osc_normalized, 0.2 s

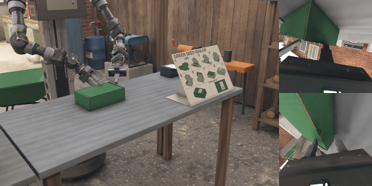R 595 -25 72, 55 48 -68, -76 -4 -65, 54. L 662 62 92, 71 -57 -42, 63 78 0, 0. Base. Camera 1961 -755 574, -75 57 -34, 61 79 -2

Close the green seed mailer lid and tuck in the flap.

[0.000, 0.002, -0.012, 0.000, 0.000, 0.000, 0.02, 0.000, 0.000, 0.000, 0.000, 0.000, 0.000, 1.00, 0.000, 0.000, 0.000]
